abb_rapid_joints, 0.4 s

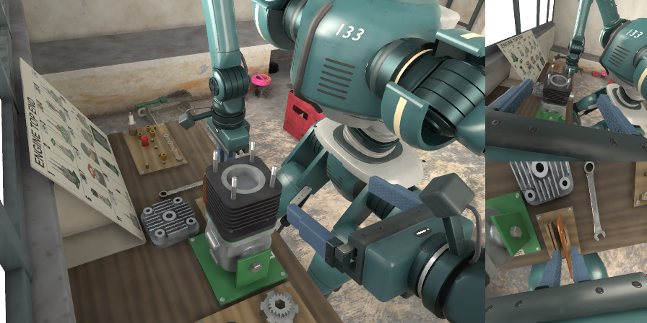R joints 136 -9 -144 129 -64 21 95, 279 -54 834, -1 0 -100, 1 -100 0, 18. L joints 133 104 -123 111 -22 84 -76, 311 305 1072, 1 -97 -26, -100 -1 0, 110. Torso joints 338. Base. Camera 563 511 1366, -39 -67 -63, -89 45 6
T_ROB_R: MoveAbsJ [135.7,-9.1,-144.1,129.2,-63.9,20.5,94.7], vmax, fine, tool0;
T_ROB_R: g_MoveTo 17.6;
T_ROB_L: MoveAbsJ [133.3,103.7,-123.2,110.8,-22.4,83.9,-76.1], vmax, fine, tool0;
T_ROB_L: g_MoveTo 109.5;
Set_torso [338.2];
Set_base [0.0,0.0,0.0];

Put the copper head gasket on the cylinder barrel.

T_ROB_R: MoveAbsJ [135.5,-9.3,-144.2,129.1,-64.7,20.3,95.5], vmax, fine, tool0;
T_ROB_R: g_MoveTo 0.0;
T_ROB_L: MoveAbsJ [133.3,103.7,-123.3,110.8,-22.5,83.9,-76.2], vmax, fine, tool0;
